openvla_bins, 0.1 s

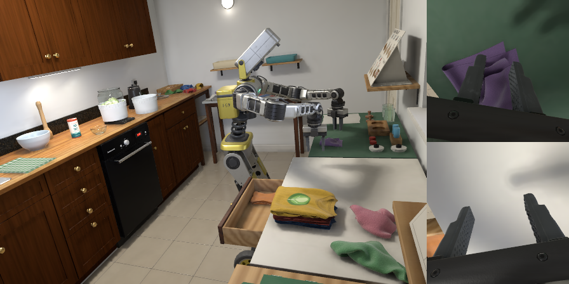R 517 32 1623, 14 94 31, 93 -2 -38, 60. L 754 -86 1945, 14 94 31, 57 18 -80, 29. Base. Camera 1501, -14 -94 -31

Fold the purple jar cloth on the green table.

128 128 128 128 128 128 139 123 127 127 128 128 128 67 128 128 128
